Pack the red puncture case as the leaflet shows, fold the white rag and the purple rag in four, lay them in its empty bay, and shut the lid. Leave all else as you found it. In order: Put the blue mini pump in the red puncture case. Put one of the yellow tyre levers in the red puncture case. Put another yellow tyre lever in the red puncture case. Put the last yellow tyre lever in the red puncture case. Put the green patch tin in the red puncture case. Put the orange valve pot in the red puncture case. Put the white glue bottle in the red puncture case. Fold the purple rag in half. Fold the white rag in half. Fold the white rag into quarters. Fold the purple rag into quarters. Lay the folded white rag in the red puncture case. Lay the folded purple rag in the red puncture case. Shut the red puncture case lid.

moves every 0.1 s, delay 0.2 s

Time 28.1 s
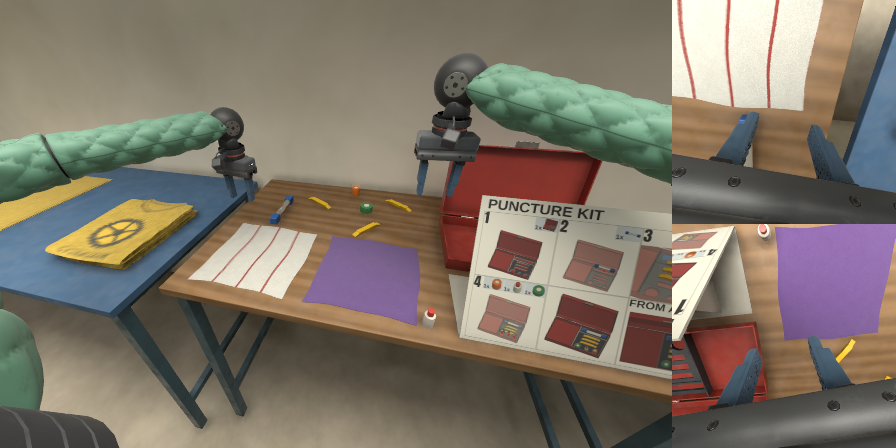C534 R555570379500600500401500511053e653541305 L428600428500600500406500535056e341548336

R501500497 L501499498
hold
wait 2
R501499498 L500498498e502495502
R501495498 L500495498e502492502
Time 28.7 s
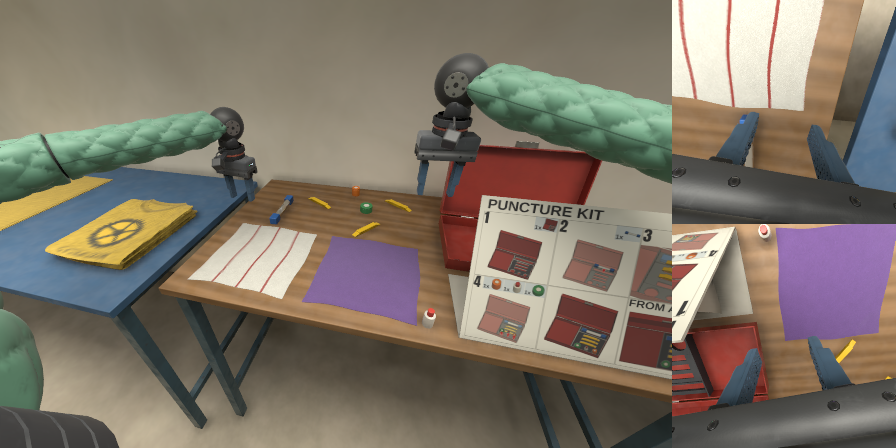C534 R555570378500600500401500511053e653541304 L428600428500600500406500535056e341548336

R500490498e499490501 L501489498e502489502
R500486499e498486501 L501485499e502485503
R501482499e498484502 L501481499e502483503
R501478499e499481502 L501478499e502480503
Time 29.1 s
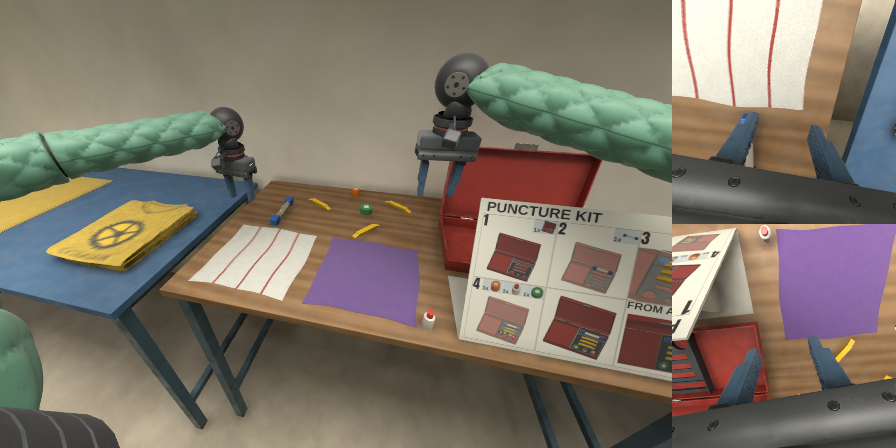C534 R555570378500600500401500511053e654541304 L428600428500600500406500535056e341547336

R500474498e498477502 L500474499e502477503
R500475498e498478502 L500474498e502477502
R501479499e499480501 L501478498e502479502
R501480499e499481501 L501479499e502480503
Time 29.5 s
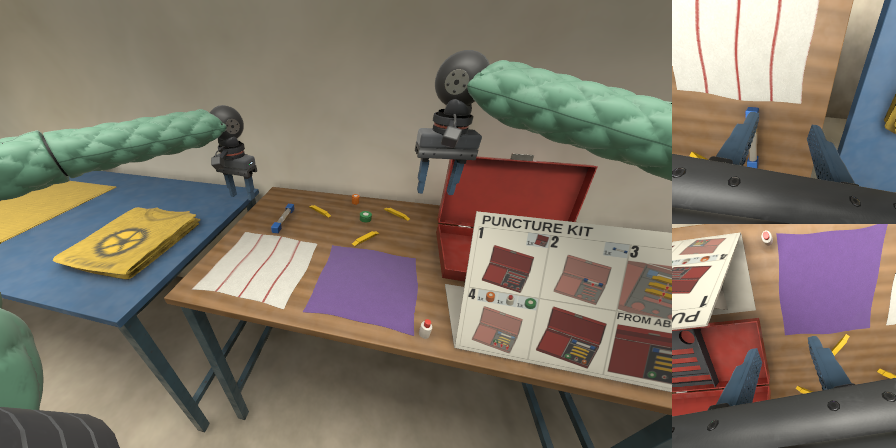C534 R555569378500600500401500511053e653541304 L428598428500600500406500535056e341547336

R501480498e499481502 L501480499e502479503
R501479498e499480502 L500479499e502478503
R501478498e499479502 L500477499e502477503
R500476499e498478502 L500476498e502477503
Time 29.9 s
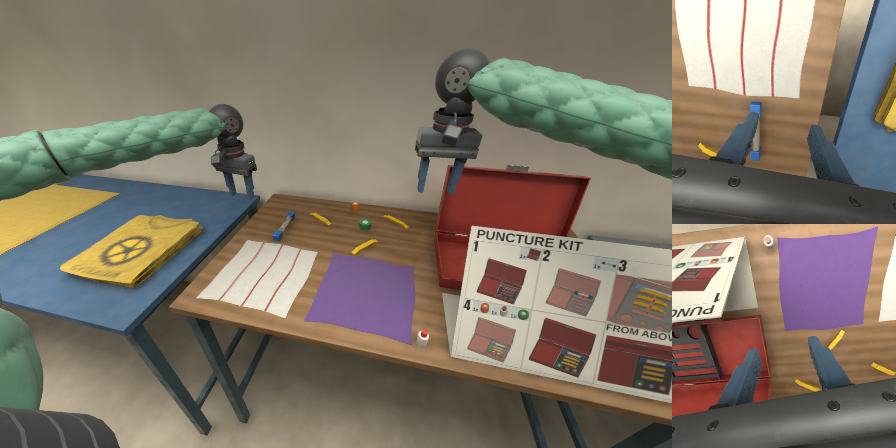C534 R555568378500600500401500511053e653540304 L428598428500600500406500535056e341547336

R500477499e498478502 L501476498e502477503
R501478498e499479501 L501477499e503477503
R501481498e499482501 L501481499e503479503
R501482499e499484502 L501482499e502482503
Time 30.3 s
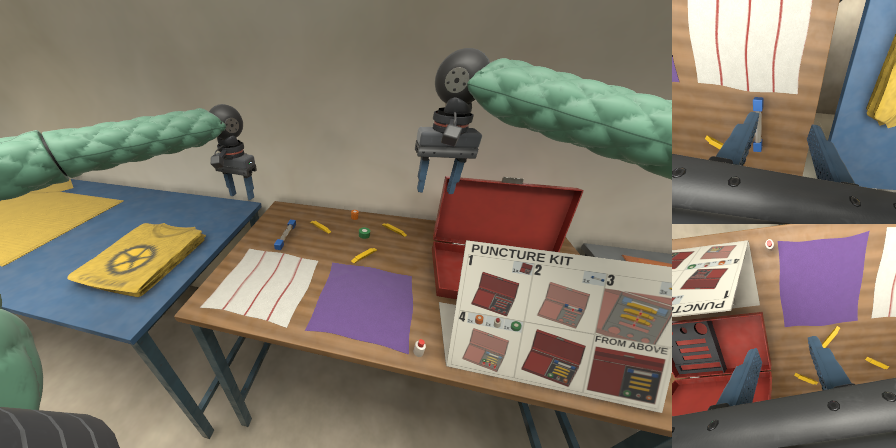C534 R555568378500600500401500511053e653540304 L428598427500600500406500535056e341547336

R501481499e499482502 L501480498e502481503
R501478498e499479502 L500477498e502478503
R500476498e498478501 L500476498e502476503
R500481498e498482502 L501480498e503480503
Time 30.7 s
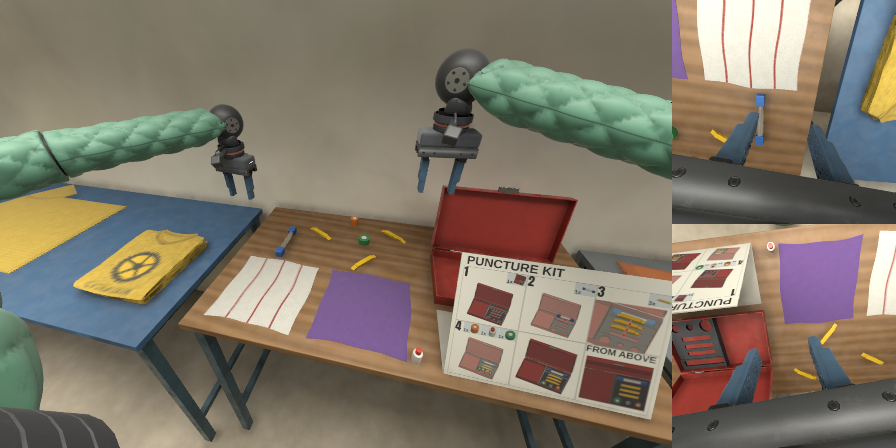C534 R555568378500600500401500511053e653541304 L428598428500600500406500535056e341547336

R501483499e499484502 L501482499e503482503
R501481499e499482502 L501480499e503481503
R501479498e499480501 L500479499e502479503
R501479497e499480501 L500479498e502478503
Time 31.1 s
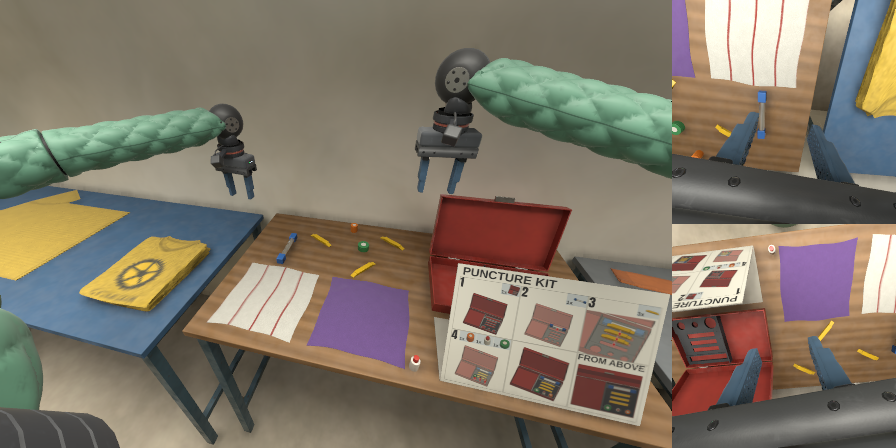C534 R555568378500600500401500511053e653540304 L428598428500600500406500535056e341547336

R501481498e499481502 L501480498e502478503
R501485499e499483502 L501484498e503479503
R501489499e499488502 L501489499e503485503
R500495498e499495502 L500494499e503493502
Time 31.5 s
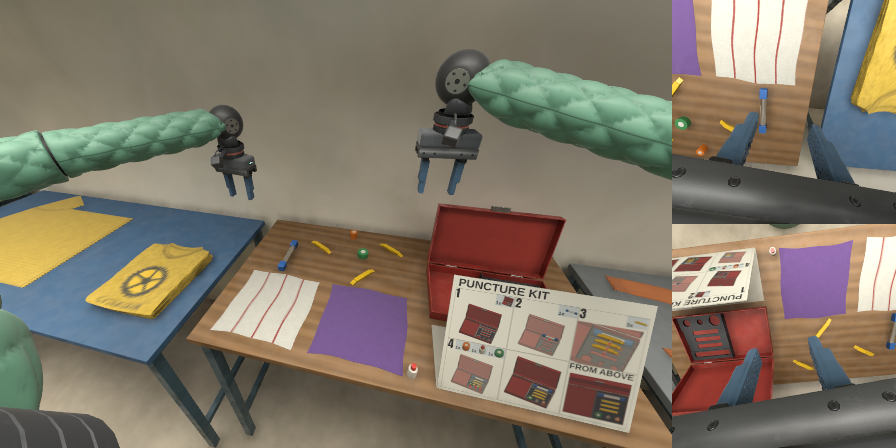C534 R555569378500600500401500511053e654541304 L428599427500600500406500535056e341547336

Le502498502
hold
L501499498
hold
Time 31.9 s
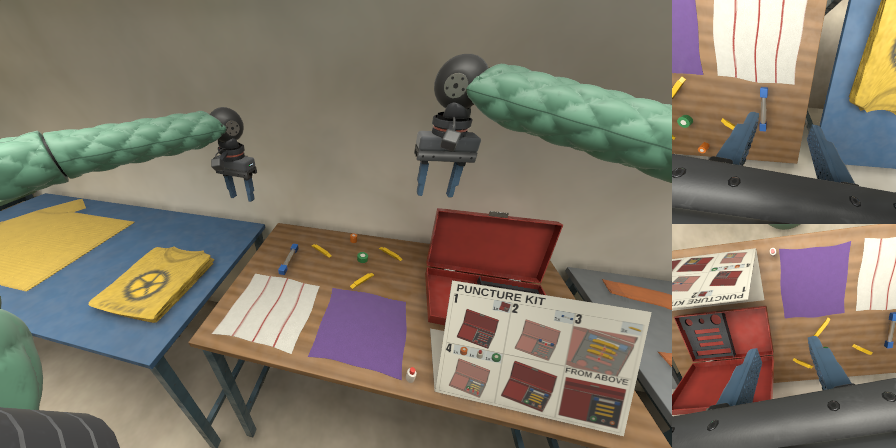C534 R555570378500600500401500511053e654541304 L428599428500600500406500535056e341547335

hold
B501500501
B505498502
R501500499 B510496505
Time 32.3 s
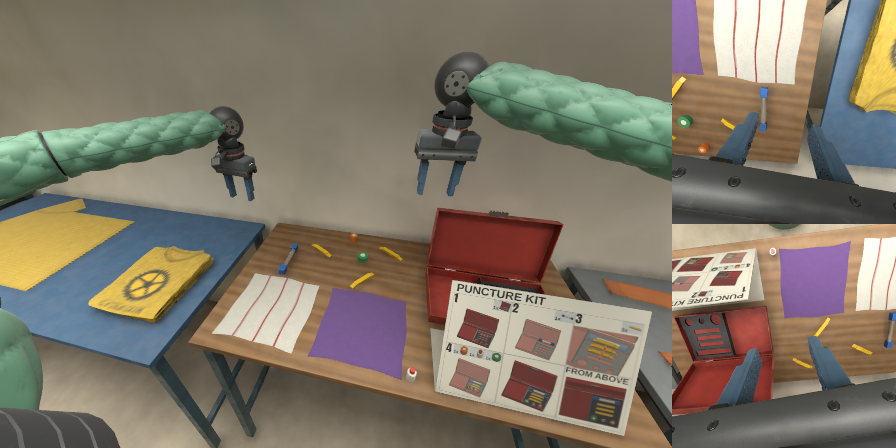C534 R555569378500600500401500511053e654541304 L428599427500600500406500535056e341546335

B515495508
B519494510
B523492512
B526491514
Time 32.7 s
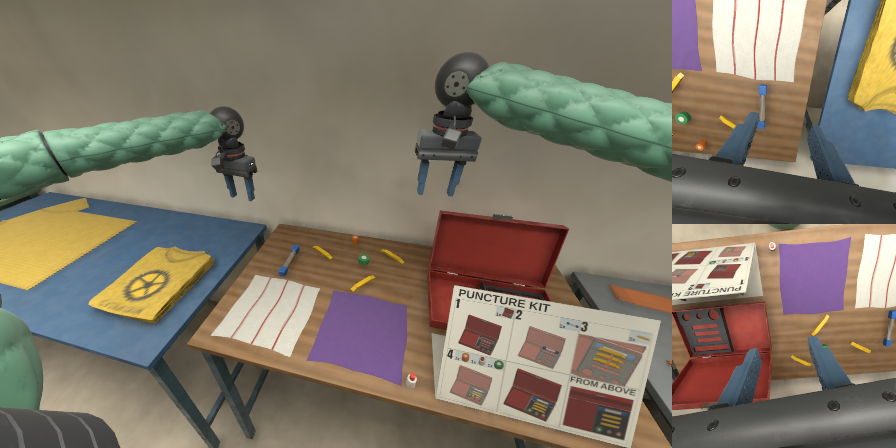C534 R555569379500600500401500511053e653541303 L428599428500600500406500535056e341546336

B528490514
B530490515
B531490516
B530490515
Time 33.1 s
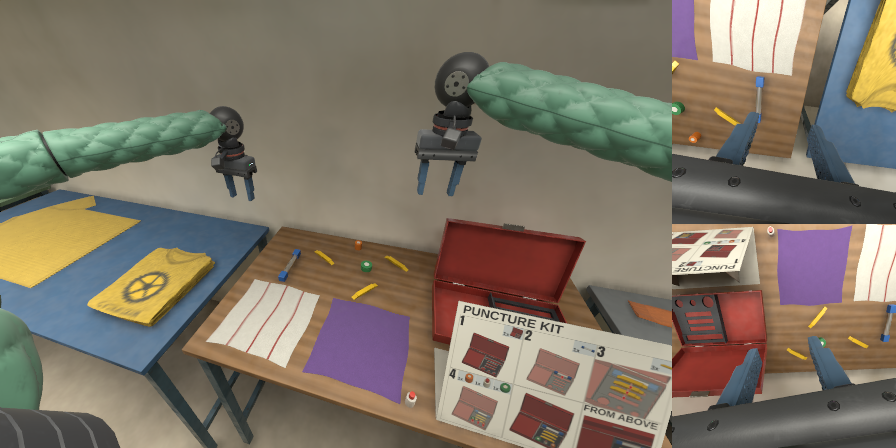C534 R555569378500600500401500511053e653541302 L428599428500600500406500535056e341546335

B528490514
B526491513
B522493511
B518494510
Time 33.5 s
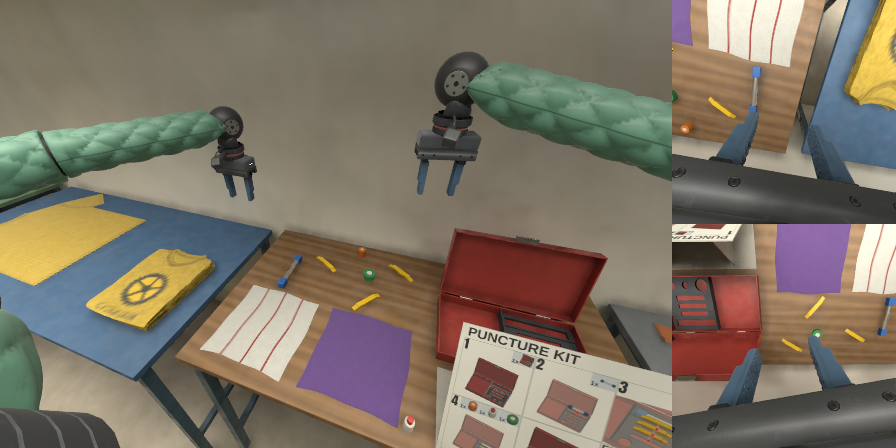C534 R555570378500600500401500511053e653541302 L428599427500600500406500535056e341546335

B512495507
B508497504
hold
hold
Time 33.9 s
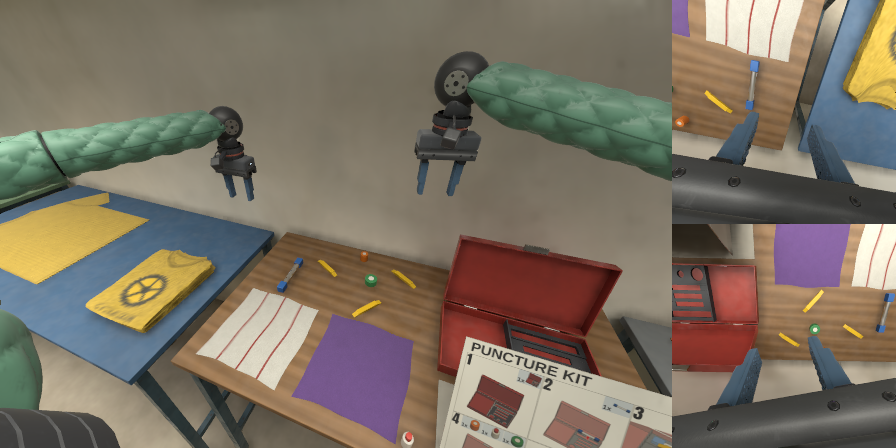C534 R555569378500600500401500511053e653541303 L427599427500600500406500535056e341546335

hold
hold
hold
L504510498501500500500
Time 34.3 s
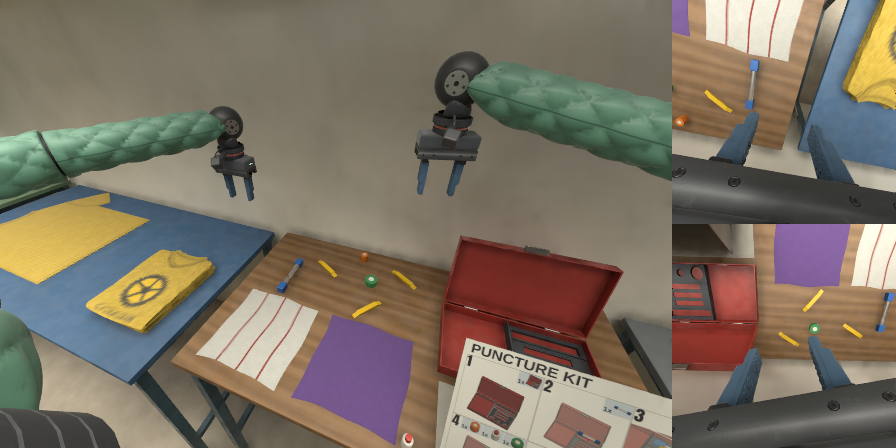C534 R555569378500600500401500511053e654541304 L428599427500600500406500535056e341546335

L507521498502500499500
L511532498503500499500
L513538497504500499500
L515545496504500499500e505508507
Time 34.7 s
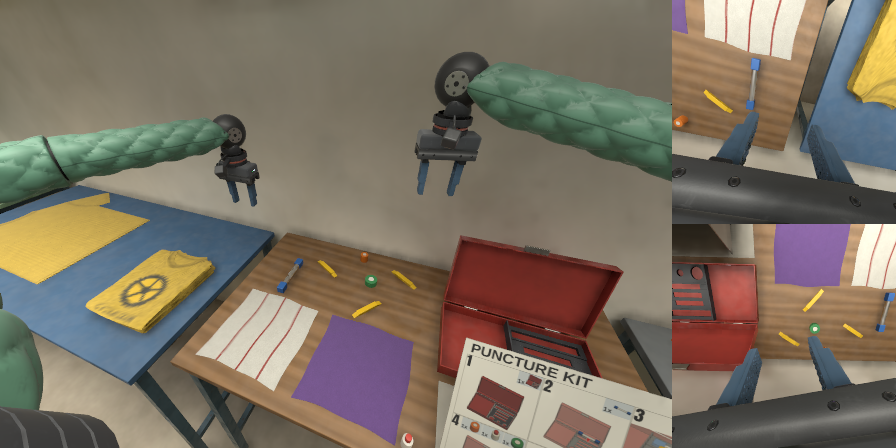C534 R555569378500600500401500511053e653541304 L429605427501600502406500535056e341548336

L516547497504500498500e506508508
L517547497505500498500e507509509
L516549497505500498500e507510509
L516549497505500498500e511511512
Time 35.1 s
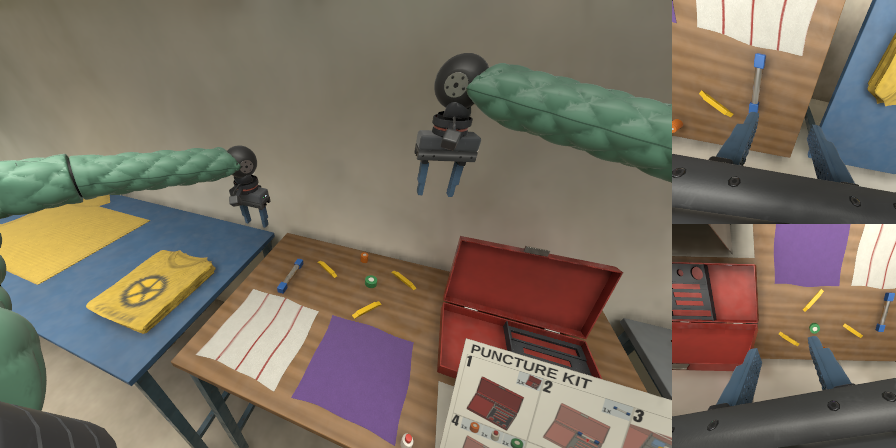C534 R555570378500600500401500511053e654541304 L436626427503600507406500535056e343552338

L516549497505500498500e511512513
L517548497505500498500e512514513
L517547497505500498500e515511515
L515549497504500498500
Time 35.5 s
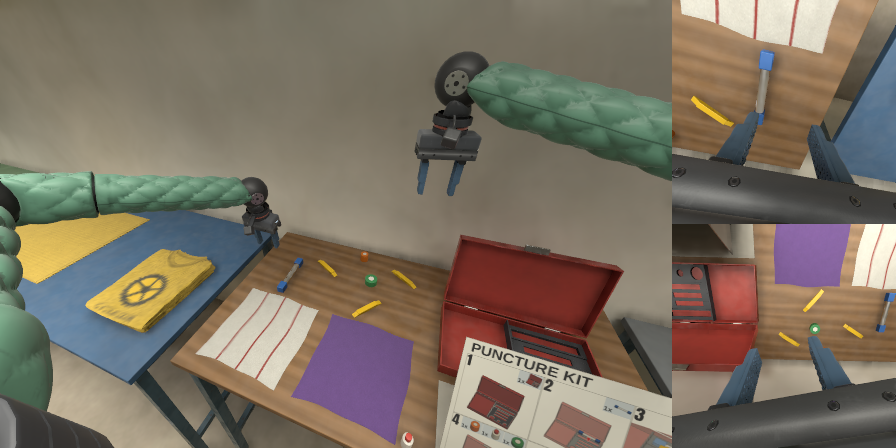C534 R555570378500600500401500511053e653541304 L443647426505599514406500535056e346557341

L516547497504500498500
L515545497505499499500
L513538498504499499500
L510529498503500499500e513511511
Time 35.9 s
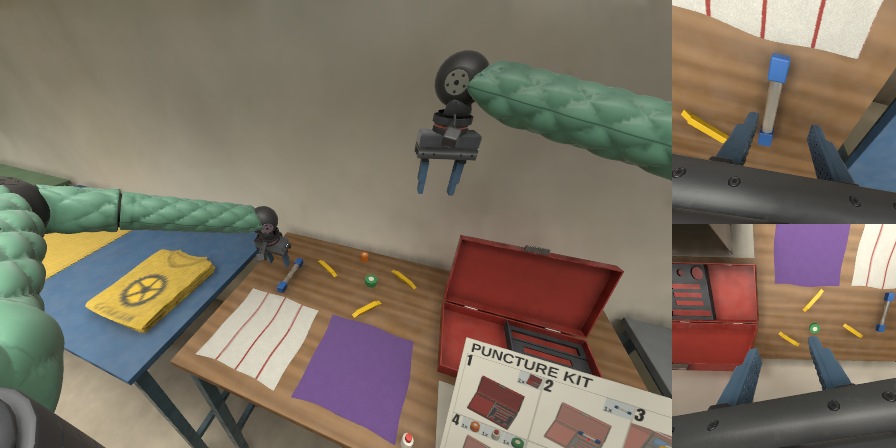C534 R555569378500600500401500511053e653540304 L450668425507598520406500534056e351562347

L507521498503500499500e512506510
L504511498e506504505
Le504503503
hold
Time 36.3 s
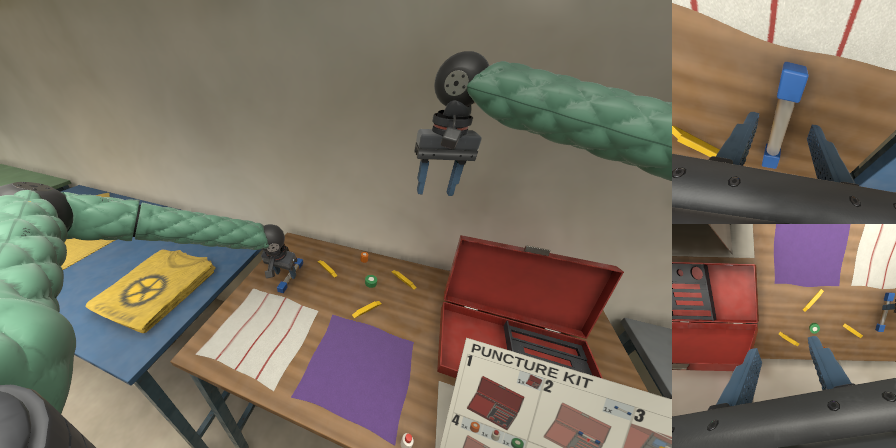C534 R555569378500600500401500511053e653541304 L453680425508597524406500534056e356567351

hold
L503501507500500500490
L506503514500500500483
L507508516
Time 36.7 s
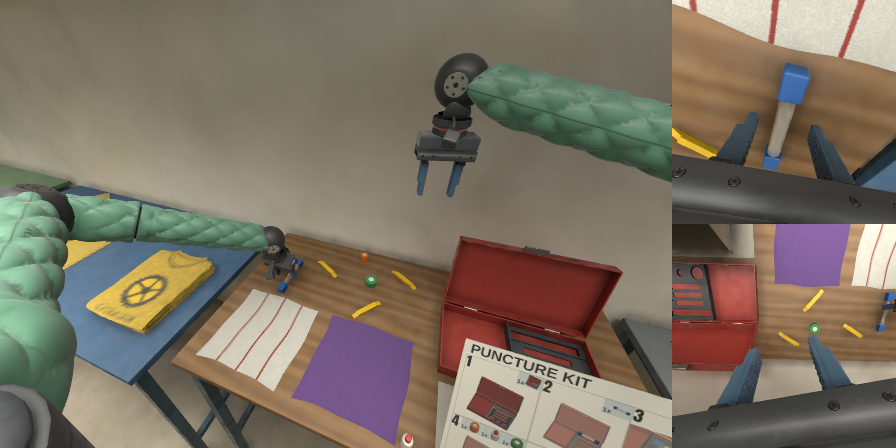C534 R555570378500600500401500511053e653541304 L454681425509597524406500534056e356567351

L505511513500500500486
L504512508
L503511504
L501507501
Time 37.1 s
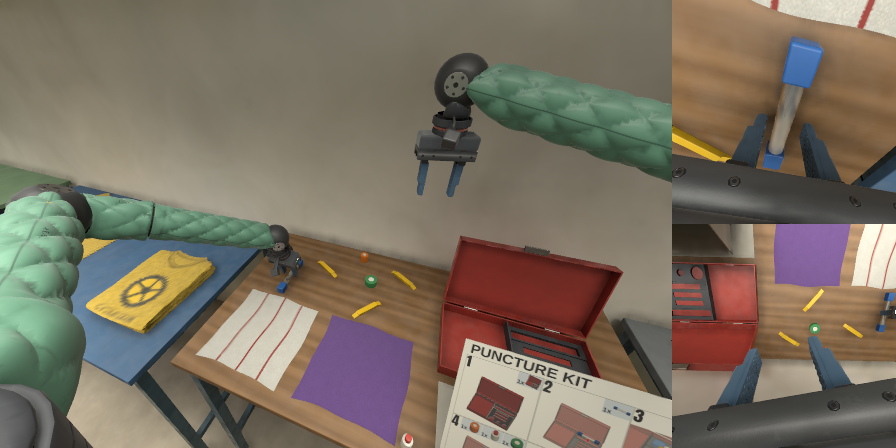C534 R555570378500600500401500511053e653541304 L456685432509597524406500534038e361569355

hold
hold
L501500498500500500462
hold
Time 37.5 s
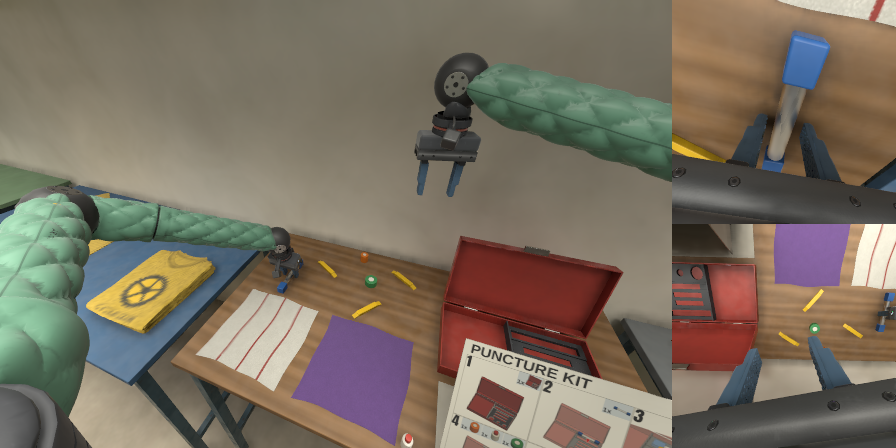C534 R555570378500600500401500511053e653541304 L456688433509597524406500534038e363571356

hold
hold
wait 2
L501489495
L504479490500502500500e496491498
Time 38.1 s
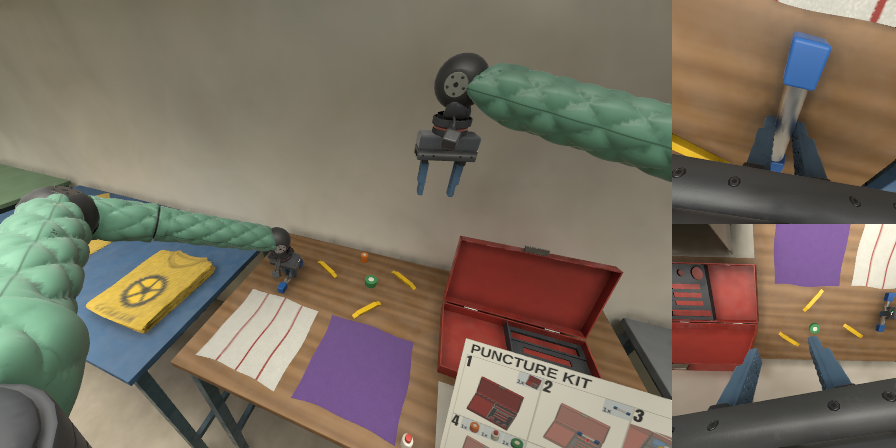C534 R555570378500600500401500511053e653541304 L456688433509597524406500534020e363571356

L514476481500504501500e498488500
L525478473499507501500e504491504
L534484468499509501500
L539490465499510501500
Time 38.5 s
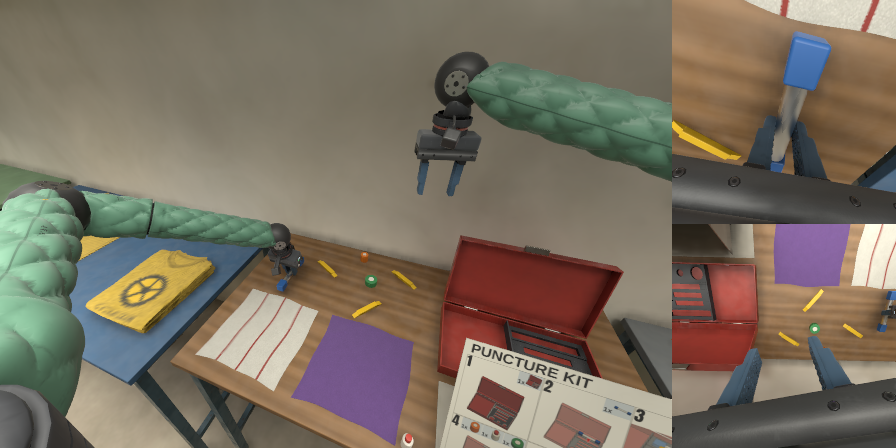C534 R555569378500600500401500511053e654541304 L459680429509597524407500537020e361567355

L542493463498510502500e520500515
L542493464498510501500e524498517
L542492464499511501500e523499516
L543492463499511501500e526500517
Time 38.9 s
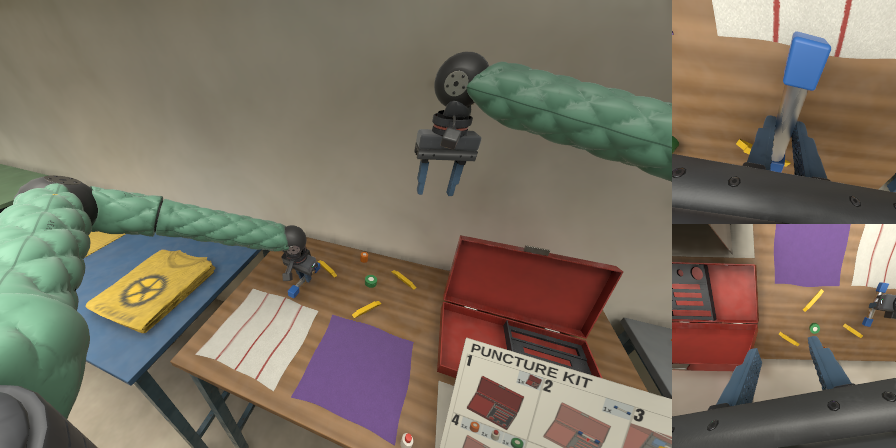C534 R555569378500600500401500511053e653541304 L475675414510597521413499550020e365566359

L542492464499510501500e527501517
L542492464499511501500e528501517
L542493463499511500500e531501517
L543492465499511500500e535499518
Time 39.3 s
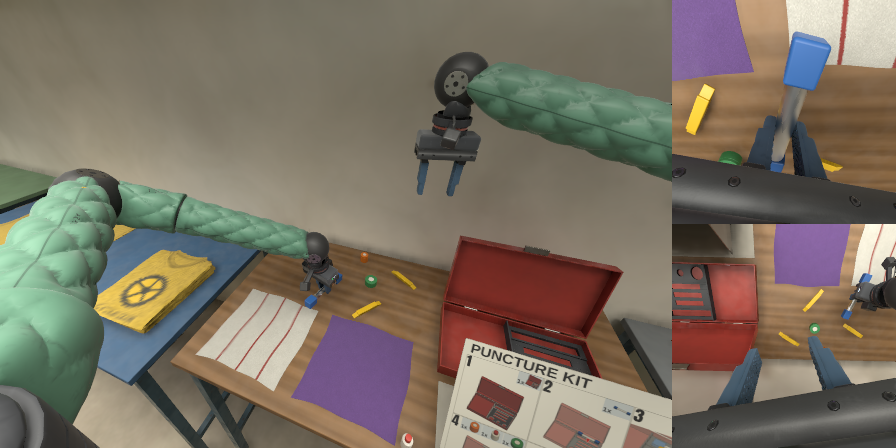C534 R555569378500600500401500511053e653541304 L493672399512598517422498563020e375565366

L544493466499511500500e540499519
L545495468499511501500
L546495471499511501500
L548494471499511500500
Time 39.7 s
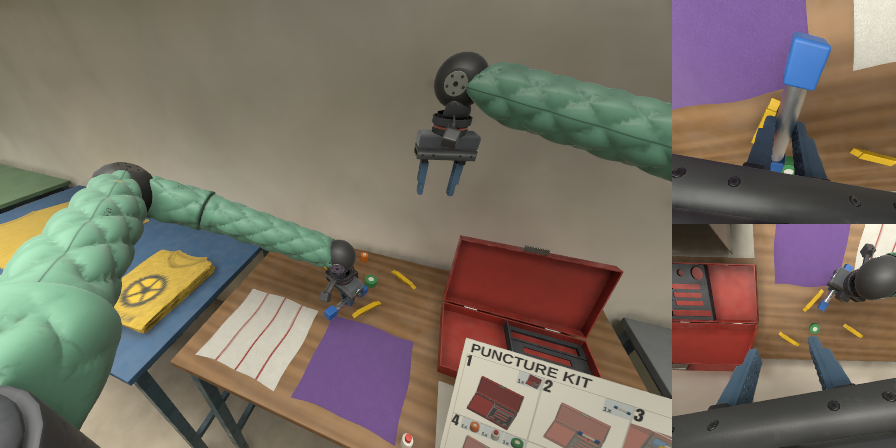C534 R555569378500600500401500511053e653540304 L512669384514598514434499575020e390564373

L549496473499511499500e548501515
L550497475500512499500
L550497479500512500500
L551498480499511500500e553505509
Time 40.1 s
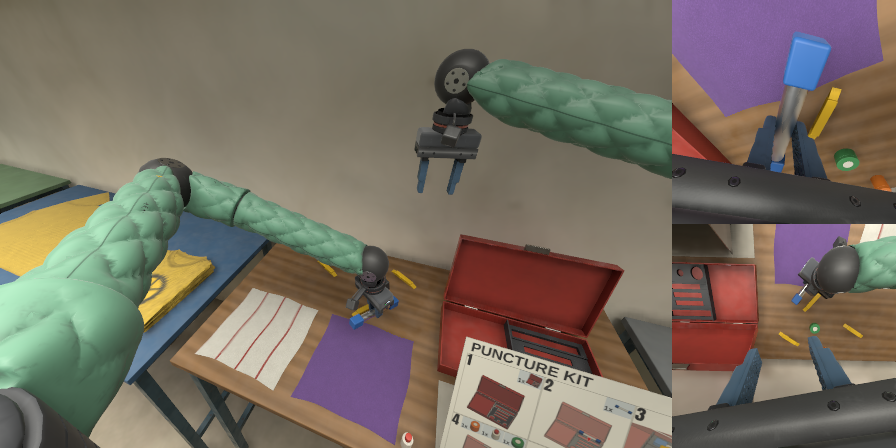C534 R555568378500600500401500511053e653540304 L533666372516598510447500585020e409565380

L552498482499511499500e553502507
L554499484500512499500e553503505
L553500487500512499500e553507502
L552500490500511499500e550506500
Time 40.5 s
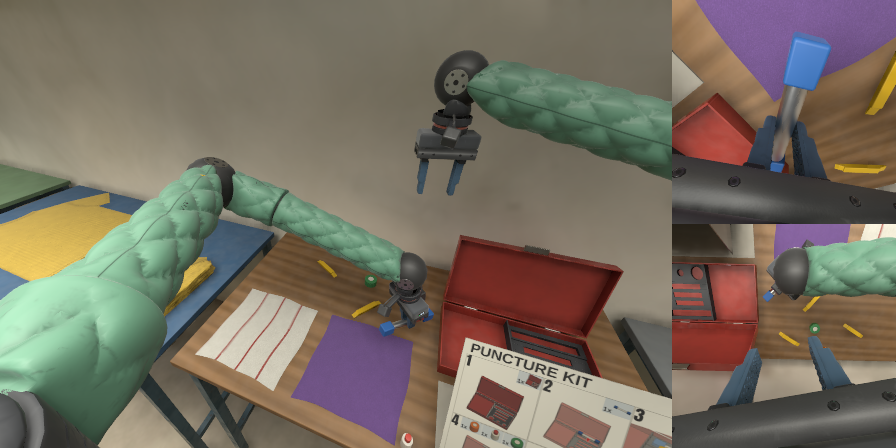C534 R555569378500600500401500511053e653540304 L555666364517598506463501593020e431566384

L553502492500511499500e550507498
L555502494500511499500e550507496
L553503497500511499500e547509494
L552503499500511498500e545510492
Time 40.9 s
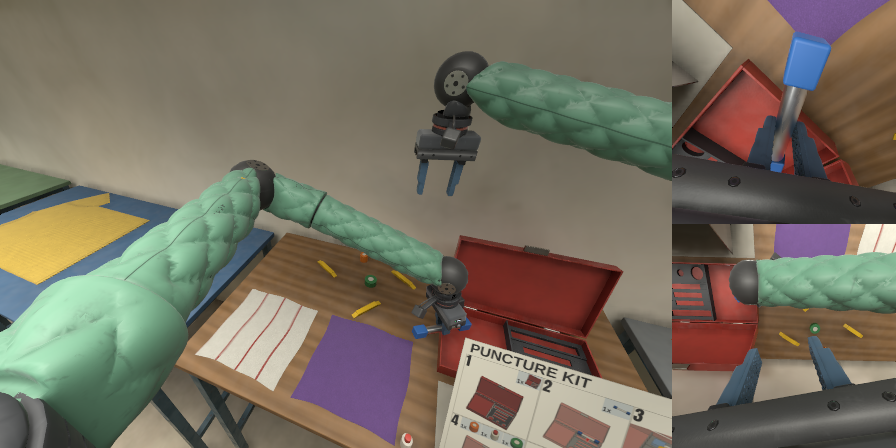C534 R555569378500600500401500511053e653540304 L579667359519598502480501598020e454569385

L554504500500511498500
L554503501501510498500
L553504502501510498500
L553504502501511498500e548514483
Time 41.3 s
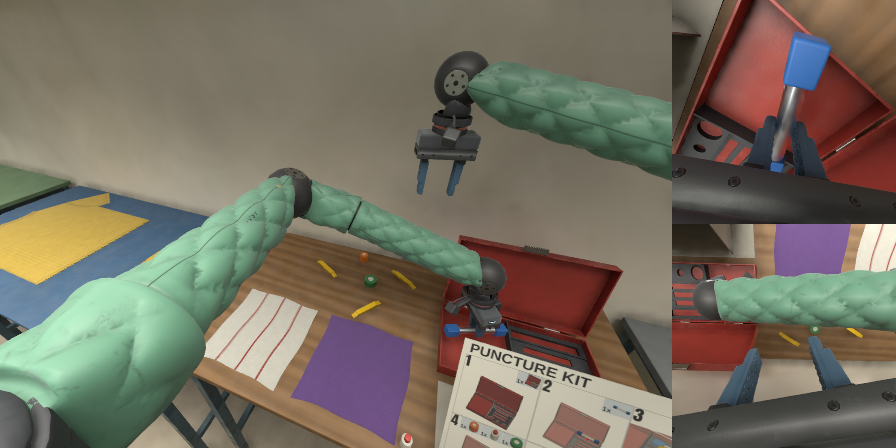C534 R555569378500600500401500511053e653540304 L602668359520598498497502600020e475573381

L552504503501510498500e547512481
L553504502501510498500e547515478
L552504502501510498500e546517475
L552504503501510497500e548519472
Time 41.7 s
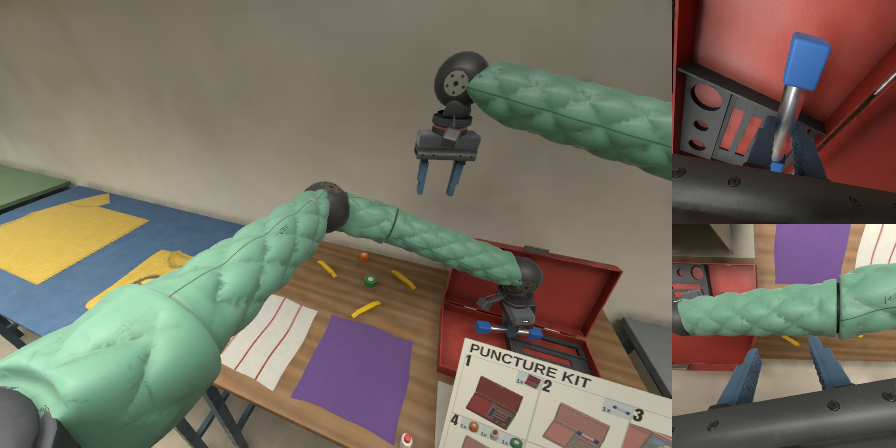C534 R555569378500600500401500511053e652540304 L626670360521598495513502599020e495578374

L547505503501509497500e545518471
L542508502501508498500e543517469
L530510501501506498500e533514475
L517511501501504498500e521514482
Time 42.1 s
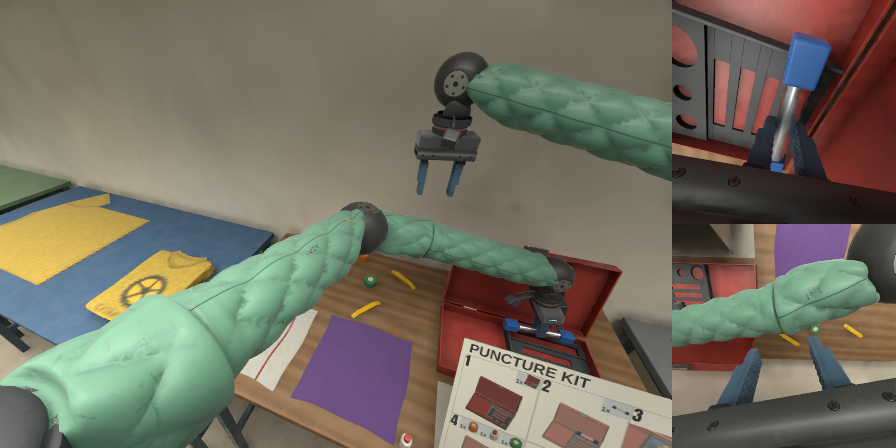C534 R555570378500600500401500511053e652541304 L649673361523597492528501596020e515585363

L506507502
L500502501500500500500
hold
hold
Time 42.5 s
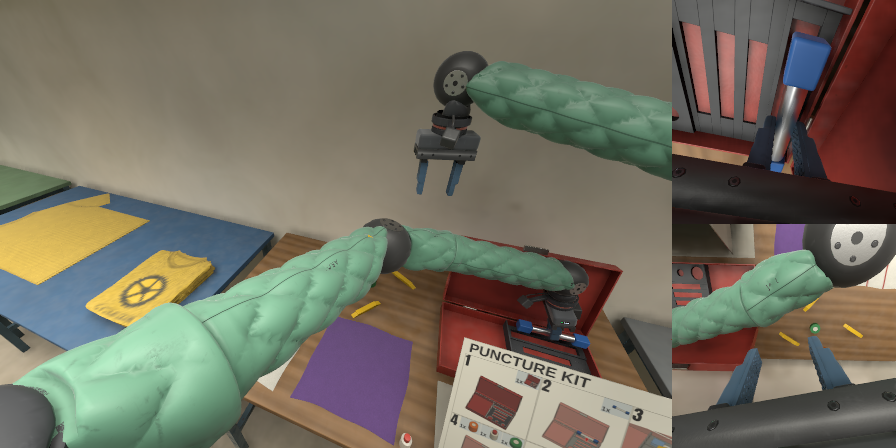C534 R554569378500600500401500511053e652540304 L658677362524597491535500594020e524589356

hold
hold
L497499500
hold
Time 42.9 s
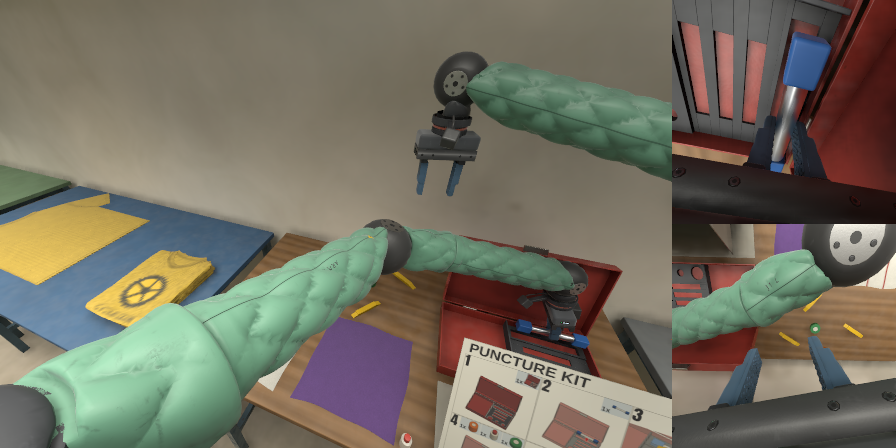C534 R554570378500600500401500511053e652541304 L658677362524597491534500594020e524589355

hold
hold
L497508498
L497516497500501499500
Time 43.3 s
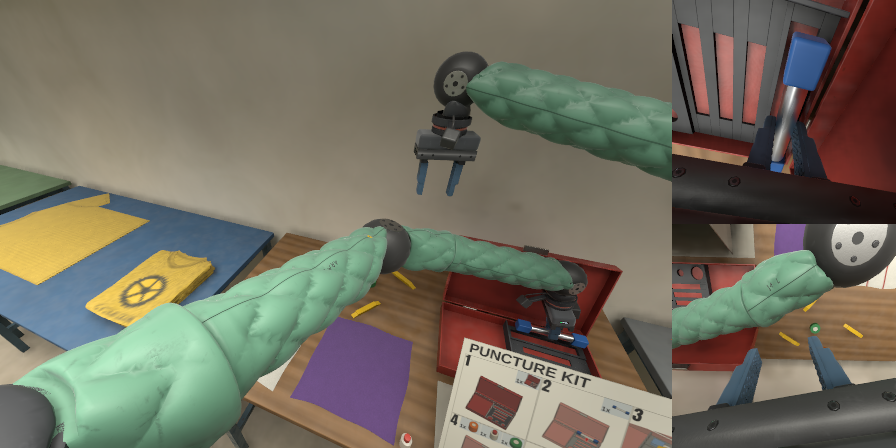C534 R554570378500600500401500511053e652541304 L658677362524597491534500594020e524589356

L497517497
L498513498
L499510499
L499508500
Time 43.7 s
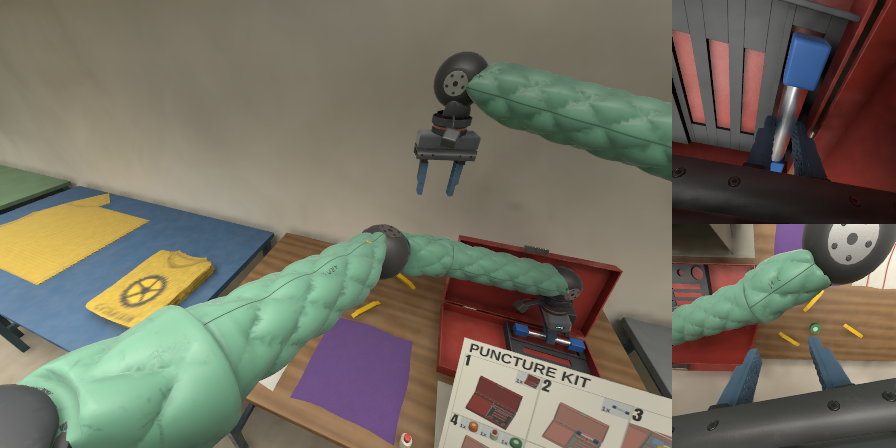C534 R555570378500600500401500511053e652541304 L657682362525596491535500594020e523593355

hold
hold
L499500499
hold
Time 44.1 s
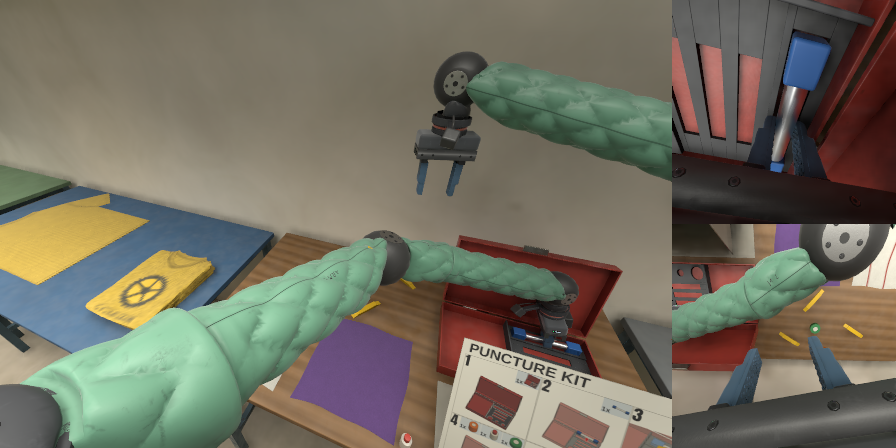C534 R554570378500600500401500511053e652541304 L657686362525596491535500594020e524595354

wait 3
L499500499
hold
hold
L499500499500500500510
L499500499500500500506
hold
hold
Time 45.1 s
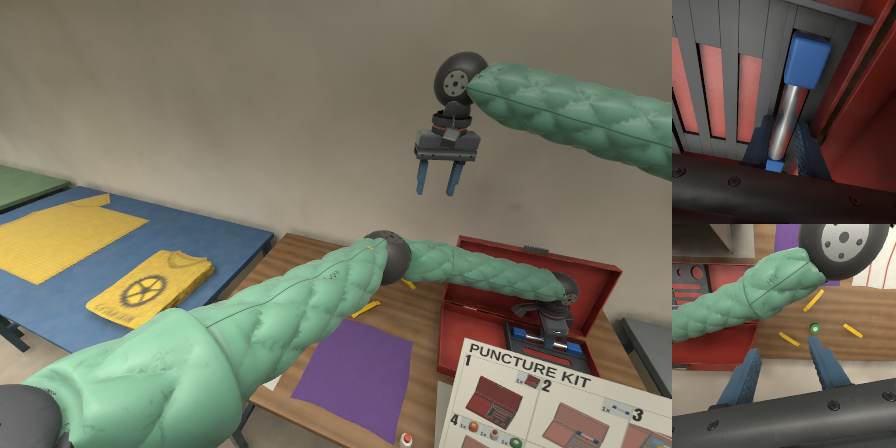C534 R555570378500600500401500511053e652541304 L658686362524597491535500594030e524595353

hold
hold
R500498498 L499489499e502493501
R502497498 L498477499
R503496497 L493467498
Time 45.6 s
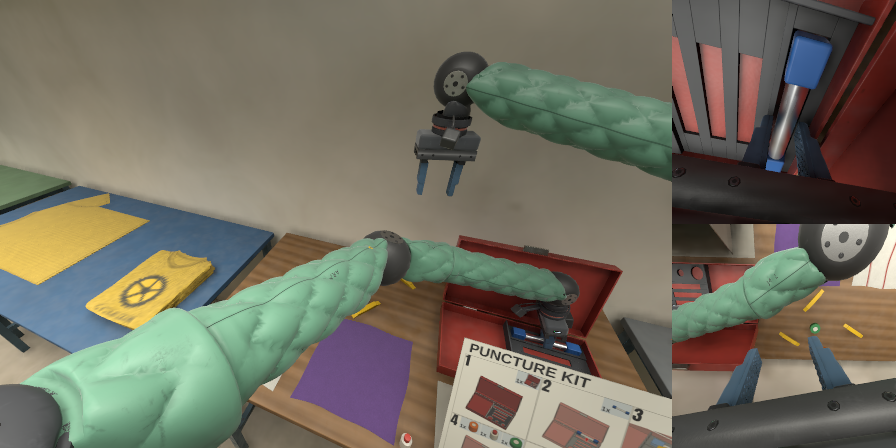C534 R555569378500600500401500511053e652541304 L658686361524597491535500594026e524595353

R502496497 L485467494501502501503
R502496498e502495497 L469474490501503501500e474480523
R503496498e503490495 L454484484501505502505e464481527
R503495498e503492495 L445489483502506502500e458482528
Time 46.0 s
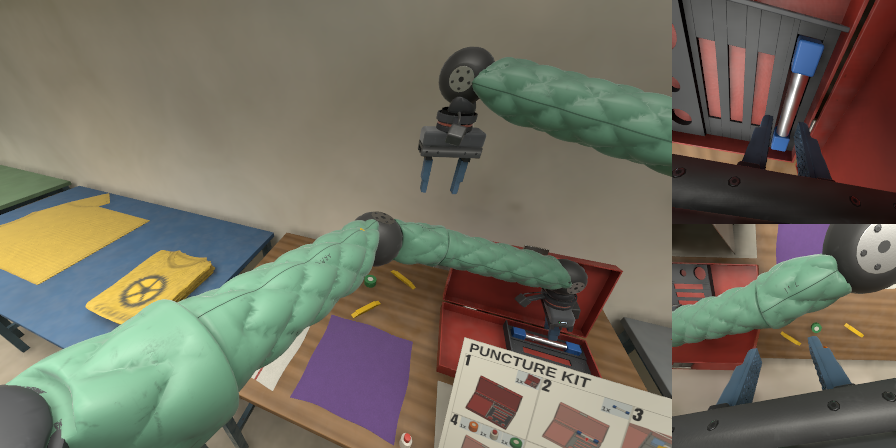C534 R556568377500600500401500511053e653540303 L653672360524597492537499593026e520587359

R503494497 L445490483502506502500
R505494496 L444491487502506503500
R506493496 L444491492502506503505e460486519
R506493496 L442492496501506503500e458486518
